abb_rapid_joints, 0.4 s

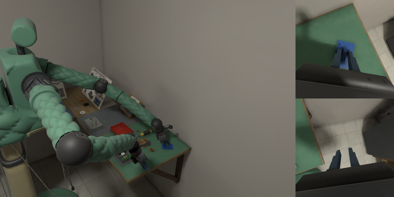R joints 46 100 -82 128 -142 58 54, 470 -651 176, 32 -33 -89, -7 -94 33, 25. L joints 69 -20 -111 40 -111 42 36, 840 -442 20, 36 -29 -89, -63 -78 0, 21. Torso joints 876. Base. Camera -128 -1397 1177, 54 68 -49, 80 -60 4
T_ROB_R: MoveAbsJ [45.5,99.7,-82.4,128.4,-142.1,57.5,53.8], vmax, fine, tool0;
T_ROB_R: g_MoveTo 24.7;
T_ROB_L: MoveAbsJ [68.9,-20.1,-110.6,40.2,-111.2,42.2,36.3], vmax, fine, tool0;
T_ROB_L: g_MoveTo 21.1;
Set_torso [875.8];
Set_base [0.0,0.0,0.0];

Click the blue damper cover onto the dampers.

T_ROB_R: g_MoveTo 24.2;
T_ROB_L: MoveAbsJ [69.5,-19.8,-110.5,41.3,-111.3,42.6,36.9], vmax, fine, tool0;
T_ROB_L: g_MoveTo 0.0;
Set_base [0.1,0.1,0.0];
